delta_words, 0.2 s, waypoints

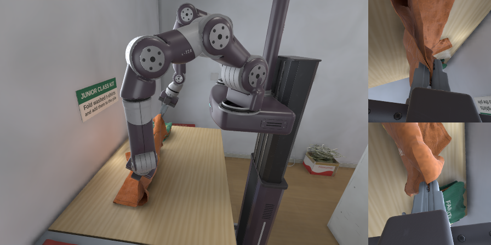R -118 358 923, -44 90 2, -89 -44 12, 3. L -165 461 565, -26 71 65, -90 -43 11, 7. Base. Camera 647, 1 40 91, 100 -2 0

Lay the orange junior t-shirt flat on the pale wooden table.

R right 21 down 21 near 3 tipright 2 open 3 L right 21 down 21 near 2 cw 1 tipright 2 open 1 B500500500
